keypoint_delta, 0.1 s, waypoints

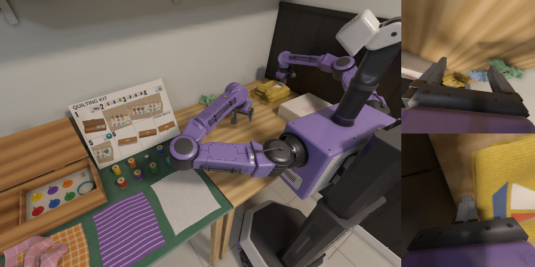R 550 677 1228, 23 97 13, -83 26 -49, 0. L 187 589 786, 26 85 46, -87 0 49, 94. Base. Camera 717, -1 67 74, 100 2 0

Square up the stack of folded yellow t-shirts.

R485500490503500503496502498 L500499500 B501500500
